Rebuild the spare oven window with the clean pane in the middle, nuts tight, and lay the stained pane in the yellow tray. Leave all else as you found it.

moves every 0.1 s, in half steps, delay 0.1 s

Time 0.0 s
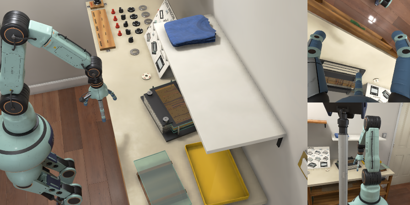C547 R429825549500600500477500597142t500418647i571541647m429541647e365704541

hold
B501498500
B502493500
B505486500
B507479501
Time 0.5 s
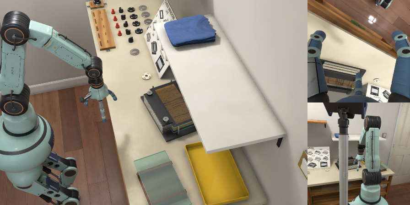C547 R430825547500600500477500597142t500418647i571541647m429541647e366704540

B509473501
B510469501
B511467501
B512467501
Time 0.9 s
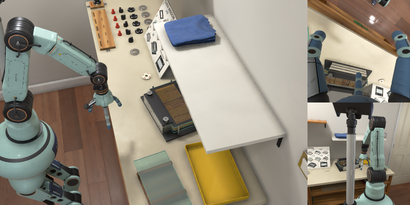C547 R437825536500600500476500597142t500418647i571541647m429541647e372704530

B512468500
B510471500
B508474501
B507480501
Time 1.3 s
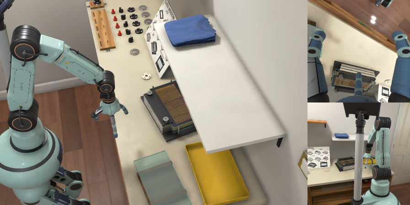C547 R445825524499600500476500597142t500418647i571541647m429541647e380704518

B505486500
B503493500
hold
hold
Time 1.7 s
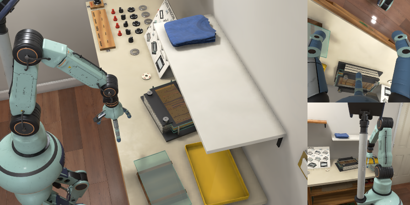C547 R448825520499600500476500597142t500418647i571541647m429541647e384704512

hold
hold
R504500501502504500500t500501500i499500500m501500500
R522504515506528500500t500512500i490494500m510494500
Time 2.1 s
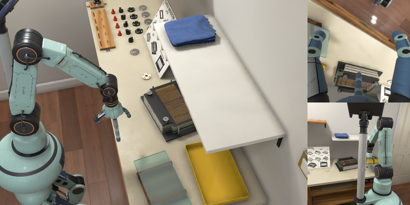C547 R448825520500600500477500597142t500418647i571541647m429541647e384704512

R542508529513556501500
R557512539518574500500t500510499i491495499m509495499
R563512544520584497500t500507499i491495499m509495499
R565510546521590493500t500506500i490495500m510495500
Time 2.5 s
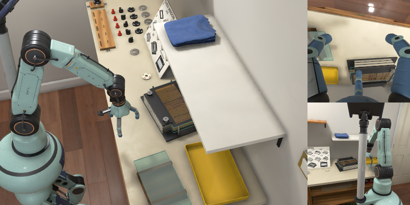C547 R458827527502600510520490597121t500431647i559534647m441534647e391706513

R565510548520590489500t500505500i490494500m510494500
R566512550517590485500t500506500i495497500m505497500
R564512550515590484500t500507500i496497500m504497500
R556510544512578483500t500508500i496498500m504498500
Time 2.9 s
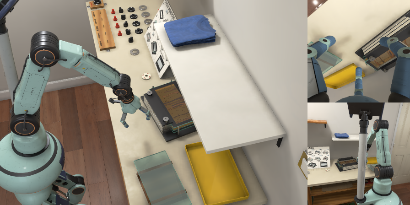C547 R473829537519597515575476561101t500439646i549529647m451529647e397709515

R547508538508566484500t500500501i494497500m506497500
R542506535506560484500t500499500i498499500m502499500
R539506532503554487500t500503500
R539508532501552487500
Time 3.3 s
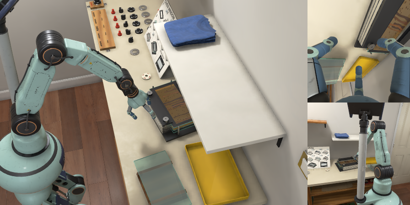C547 R483831545535593506592464517092t500442647i545526647m455526647e401712520

R536508530501552487500t500511500i487492499m513492499
R541506533501556485500t500501500i501500500m499500500
R551508539498568482500t500499500i503502500
R561510547493580481500
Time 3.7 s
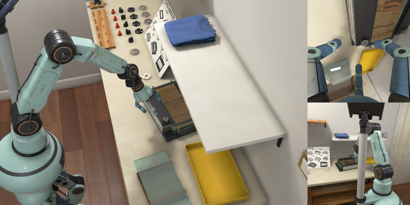C547 R492832552543590490587456480081t500449647i541524647m459524647e407716528

R569512553489586482500i503502500m497502500
R567512553487588483500
R557512546488576484500
R546510536489562488500
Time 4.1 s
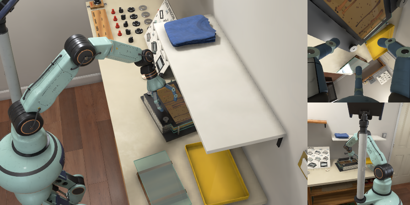C547 R507834562537582456554443438090t500447647i546526647m454526647e420735545

R531508523492544494500
R518506514495526497500
R508502506498512499500
hold
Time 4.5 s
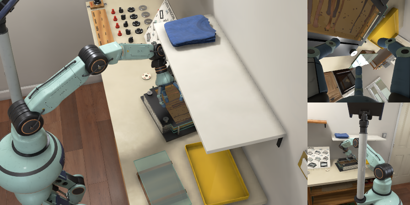C547 R512836566526578444533438429090t500447647i546527647m454526647e429756554

hold
hold
R495516497
R490532494
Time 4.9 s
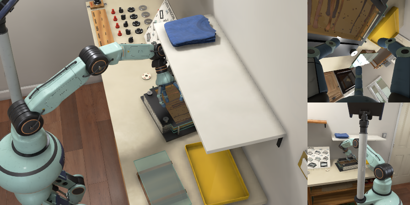C547 R512836566525578443531437429090t500447647i546527647m454526647e430757555

R490534492500498500500
R490530492
R488520495
R486512495
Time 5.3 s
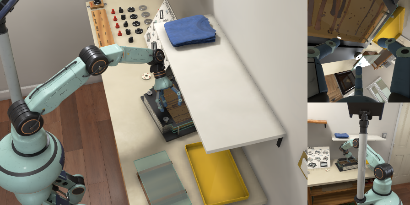C547 R510843564526578443532437429090t500447647i546527647m454526647e430757555

R483504496500500500500
R478502495
R476502496
R469502493t500497500
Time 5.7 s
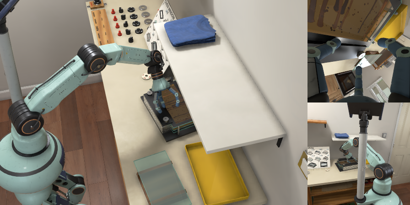C547 R508844564527578443531437428088t500449647i546527647m454526647e428754554

R461502491t500496500
R450502490t500495500
R446502489
R441502486t500494500
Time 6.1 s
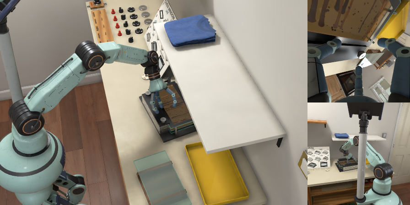C547 R503844563528578443528437427088t500450647i546527647m454526647e426750554

R443502487t500493500
R444502489t500492499
R444502489
R444502489t500492499
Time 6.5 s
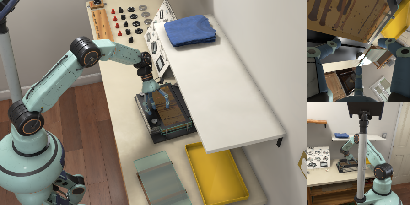C547 R494844561527578443528437428088t500450646i546527647m454526647e423744553

R444502489t500491500
R444502489
R444502489t500491500
R441504488t500491500
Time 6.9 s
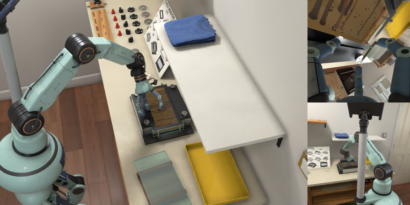C547 R486843560527578443528437428089t500449646i546527647m454526647e419739552

R441504488
R441504488t500490500
R444504489
R444504489
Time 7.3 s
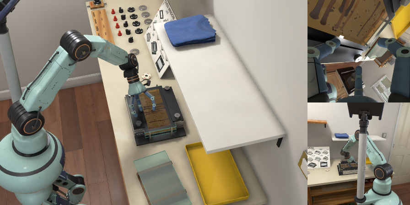C547 R477843558527578443528437427089t500448646i546527647m454526647e415734551

R441504488t500490500
R441504488
R441504488t500489500
R443504487
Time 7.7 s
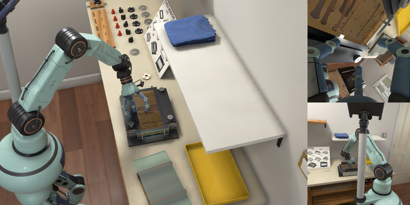C547 R469843557527578443528437427089t500448647i546527647m454526647e411730550

R441504488
R441506488
R443506487
R443504487t500488499
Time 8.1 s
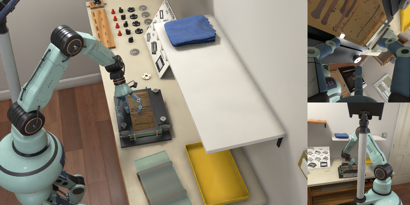C547 R460843555527578444528438427089t500448647i546527647m454526647e408727550

R443504487
R446506489
R454506491
R463504491
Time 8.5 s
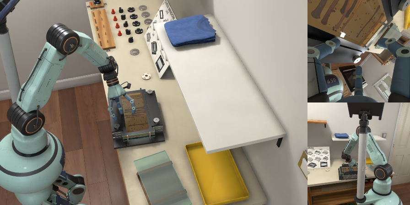C547 R453843554527578444528438427089t500448646i546527647m454526647e404724549

R471504493
Rt500488500
hold
Rt500487500
R484506494t500497500i495497500m505497500
R493504496t500506500i490494500m510494500
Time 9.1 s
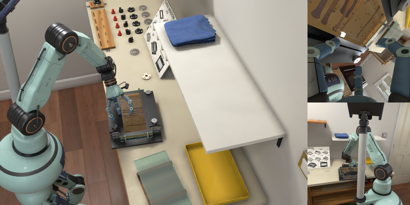C547 R451843553527578443528438427090t500448647i546527647m454526647e403723549

R504502499t500507500i490494500m510494500
R514490499t500511500i490494500m510494500
R519478501t500512500i489494500m511494500
R514470499503508503500t500512500i494497500m509495500
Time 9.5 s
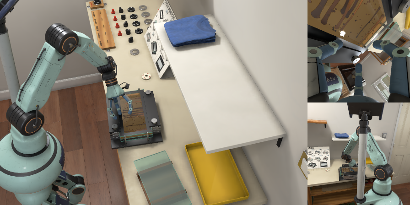C547 R452843553526578443531437428069t500455647i536521647m464521647e404724549

R504468493509522504500t500505500i495497500m505497500
R496474483520542505500t500505500i497498500m503499500
R486486470531560507500t500504499i495497499m505497499
R483496463540578502500t500511497i487492495m513492495
